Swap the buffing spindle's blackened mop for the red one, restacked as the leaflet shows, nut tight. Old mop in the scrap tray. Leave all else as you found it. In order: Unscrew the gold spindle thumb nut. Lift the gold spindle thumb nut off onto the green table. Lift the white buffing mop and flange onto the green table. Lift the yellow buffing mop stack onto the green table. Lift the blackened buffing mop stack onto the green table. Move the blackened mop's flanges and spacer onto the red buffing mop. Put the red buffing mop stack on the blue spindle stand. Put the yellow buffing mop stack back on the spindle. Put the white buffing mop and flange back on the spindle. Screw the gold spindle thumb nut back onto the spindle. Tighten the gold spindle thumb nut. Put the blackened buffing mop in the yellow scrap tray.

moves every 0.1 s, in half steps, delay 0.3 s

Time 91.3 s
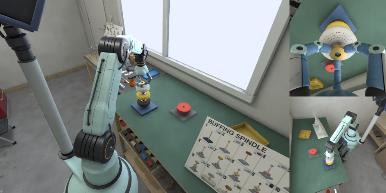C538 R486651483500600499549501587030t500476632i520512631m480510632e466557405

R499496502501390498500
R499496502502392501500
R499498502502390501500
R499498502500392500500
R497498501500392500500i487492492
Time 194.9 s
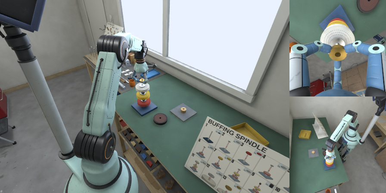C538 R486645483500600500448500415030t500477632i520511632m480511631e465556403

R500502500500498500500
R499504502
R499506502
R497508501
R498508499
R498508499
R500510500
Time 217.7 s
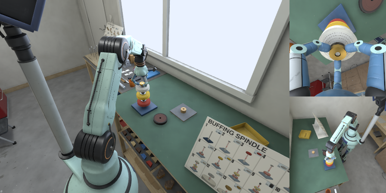C538 R485651483500600500449500414035t500474633i522513632m478513633e466557405

R500500500500550500500t500514492i483491488m516491489
R500500500500594500500t500513493i483491489m514492490
R500498500500614500500t500512494i484491490m514492491
R499498497500616500500
R499498497500616500500m514493491
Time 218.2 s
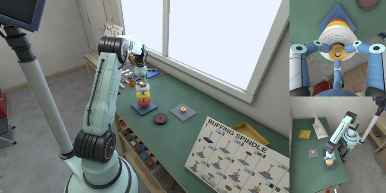C538 R485652483500600500434500425030t500476631i521511631m481510631e466557405

R498498499500618500500
R498500499500616500500
R499500497500616500500
R497498498500616500500
R497498498500616500500
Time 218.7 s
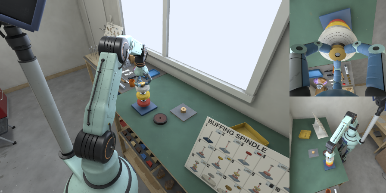C538 R485652483500600500403500524030t500476632i520512631m481510631e466557405

R497498498500618500500
R497498498500616500500t500511494i486490490
R497498498500616500500
R496500499500616500500
R496500499500618500500
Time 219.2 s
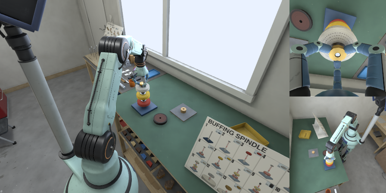C538 R486652483500600500476500597030t500476632i519512631m480510631e466557405

R496498499500616500500
R496498499500616500500
R497498501500616500500i487490491m514493492
R497498501501616498500
R497498501501616498500
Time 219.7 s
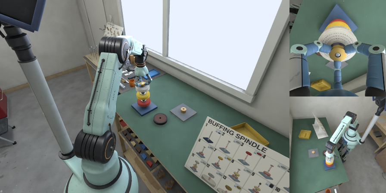C538 R486652483500600500575500566030t500476631i520512631m480510631e466558405

R497500501500616500500
R497500501500616500500
R497498501500616500500
R499498502500616500500
R499500502500616500500
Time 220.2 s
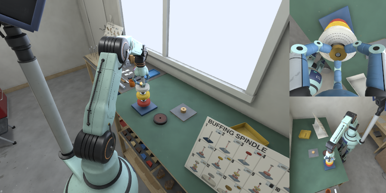C538 R485652483500600500593500463030t500476632i521512631m481511631e466557405

R499500502501610498500
R500498500498570499500
hold
R500500500500504500500
hold
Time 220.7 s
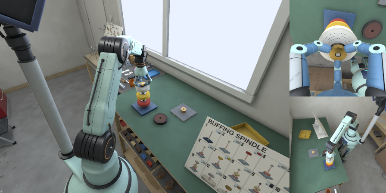C538 R485652483500600500513501401030t500476632i521511631m481511631e466557405

hold
R500498500500496500500t500507496i489492493m509495494
Rt500503499i496497498m503498498
R500500500500496500500t500499500i501500500m499501500
R500500500500486500500t500497500i503501500m498502500
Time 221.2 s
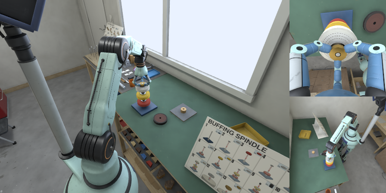C538 R485652483500600500501500400030t500476632i521511631m481511631e466557405

R500500500500448500500t500496500i503501500m497502500
R500500500500408500500i502501500
R500500500500388500500
R500500500500382500500
R500500500500384500500m499501500
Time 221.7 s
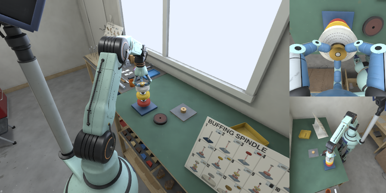C538 R485652483500600500521500402036t500473632i523513632m478512631e466557405

R500500500500384500500m498501500
R500500500500384500500m498501500
R500500500500384500500i500501500m499501500
R500500500499384502500m499501501
R500500500499382502500i501501501
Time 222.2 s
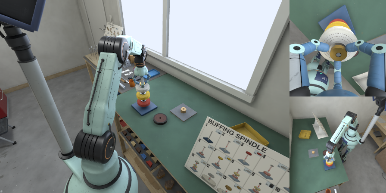C538 R485652483500600500596500472040t500471632i524514632m476513632e466557405

R500500500500384500500
R500500500500384500500
R500500500500384500500
R500500500500384500500
R500500500500382500500
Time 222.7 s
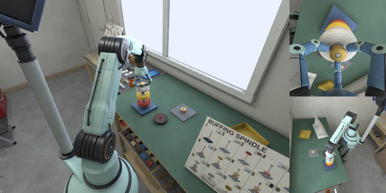C538 R485652483500600500569500573042t500471632i525515633m475515632e466557405

R500500500500382500500
R500500500500384500500
R500500500500384500500
R500500500500384500500
R500500500500384500500
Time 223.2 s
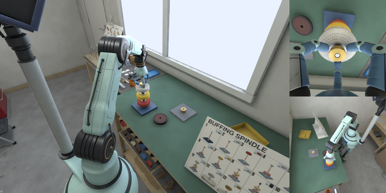C538 R485652483500600500466500594042t500471632i525515633m475515632e466557405

R500500500500382500500
R500500500500382500500
R500500500500384500500
R500500500500382500500
R500500500500384500500
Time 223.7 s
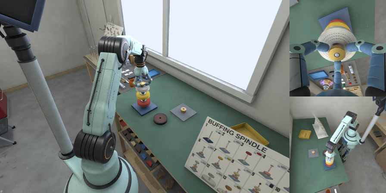C538 R485652483500600500401500513042t500471632i525515633m475515632e466557405

R500500500500394500500
R500500500500434500500
R500500500500476500500
hold
hold
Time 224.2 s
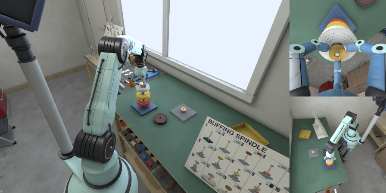C538 R485652483500600500441500419042t500471632i525515633m475515632e466558405

R500500500500502500500t500505500i495497500m504498500
R500500500500504500500
R500500500500506500500t500505501m504498500
Rt500498500i496498499m504497500
R500500500500504500500t500501498i496497497m503498498
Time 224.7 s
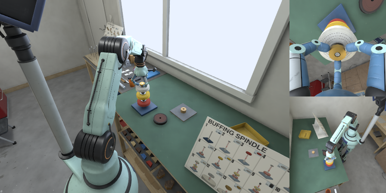C538 R485652483500600500450500414037t500474632i523513633m477514633e466558405

R500500500500512500500t500507496i489494493m510494494
R500500500500548500500t500512494i484491489m515491490
R500498500500584500500i485492490m514492491
R500498500500602500500t500508496i488493493m511493493
R500498500500604500500t500509495i487492491m512492491
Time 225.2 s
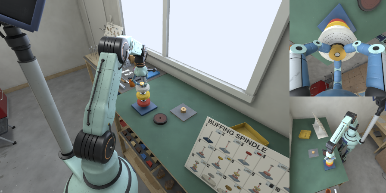C538 R485652483500600500441500419031t500475632i520511632m480512632e466558405

R500498500500606500500t500511494i485491490m514491490
R500498500500606500500
R501498498500606500500
R499498497500606500500
R499498497500604500500
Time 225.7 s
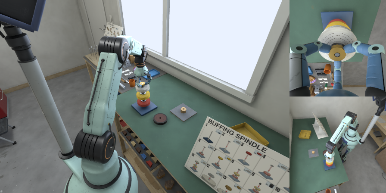C538 R485652483500600500400500502030t500476631i519511632m480511632e466558405

R499498497500606500500
R499498497500606500500
R498498496500606500500
R498498496500604500500
R497498498499606502500t500510495i487491491m513491491
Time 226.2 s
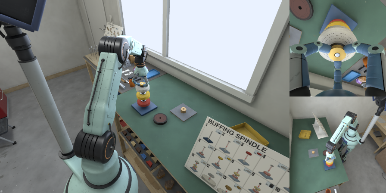C538 R485652483500600500447500585030t500476631i519511632m480512632e466557405

R497498498500606500500
R497498498500602500500
R497498498500586500500
R496498499500566500500
R494498498500558500500
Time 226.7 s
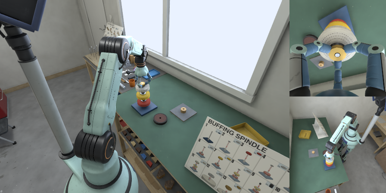C538 R486652483500600500541500591030t500476631i520511632m480512632e466558405

R496498499500556500500
R496498499500556500500t500509495i485493491m511489491
R494498501501556498500
R494498501501556498500
R494498501500556500500
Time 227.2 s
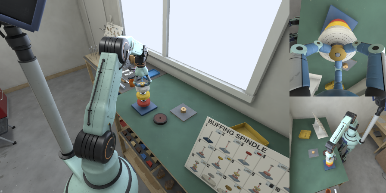C538 R486652483500600500586500551030t500476631i521510632m481513631e466558405

R494498501500556500500
R496498502500554500500
R496498502500542500500
R496498502500528500500
R496498502500520500500
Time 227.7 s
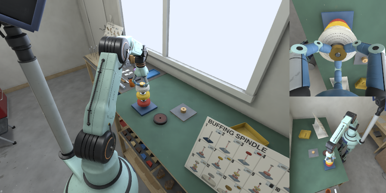C538 R486653483500600500600500502030t500477631i521511632m481512631e466558405

R496498502500518500500
R496498502500520500500
R496498502500520500500
R498498503500520500500
R498498503500520500500i483494490m510490492
